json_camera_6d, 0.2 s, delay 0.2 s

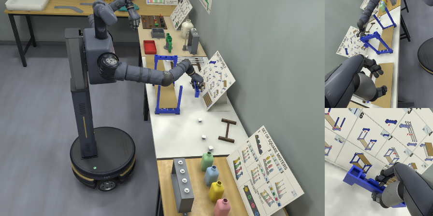R 251 -154 2003, -8 77 63, 100 7 4, 15, tips 15 30 124, 24 60 126, 6 60 125, -10 41 58, -21 40 52. L -231 -637 2142, -7 77 63, -64 -52 57, 28, tips 15 -26 124, 23 -68 125, 7 -68 126, -10 -40 66, -21 -39 60. Base. Camera 1222, 8 -77 -63
{"right": {"position": [0.251, -0.154, 2.003], "rotation": [0.014, -0.634, 0.773, 0.997, 0.068, 0.038], "gripper": 0.015, "thumb": [0.015, 0.030, 0.124], "index": [0.024, 0.060, 0.126], "middle": [0.006, 0.060, 0.125], "ring": [-0.010, 0.041, 0.058], "little": [-0.021, 0.040, 0.052]}, "left": {"position": [-0.231, -0.637, 2.142], "rotation": [-0.766, 0.363, -0.530, -0.638, -0.521, 0.567], "gripper": 0.028, "thumb": [0.015, -0.026, 0.124], "index": [0.023, -0.068, 0.125], "middle": [0.007, -0.068, 0.126], "ring": [-0.010, -0.040, 0.066], "little": [-0.021, -0.039, 0.060]}, "base": [0.000, 0.000, 0.000]}

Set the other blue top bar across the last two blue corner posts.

{"right": {"position": [0.250, -0.171, 1.986], "rotation": [-0.053, -0.636, 0.770, 0.996, 0.026, 0.090], "gripper": 0.000, "thumb": [0.017, 0.048, 0.119], "index": [0.022, 0.049, 0.123], "middle": [0.006, 0.052, 0.122], "ring": [-0.011, 0.042, 0.057], "little": [-0.022, 0.042, 0.051]}, "left": {"position": [-0.231, -0.637, 2.141], "rotation": [-0.767, 0.363, -0.530, -0.638, -0.521, 0.567], "gripper": 0.027, "thumb": [0.016, -0.026, 0.124], "index": [0.023, -0.068, 0.125], "middle": [0.007, -0.068, 0.125], "ring": [-0.010, -0.040, 0.066], "little": [-0.021, -0.039, 0.059]}, "base": [0.000, 0.000, 0.000]}
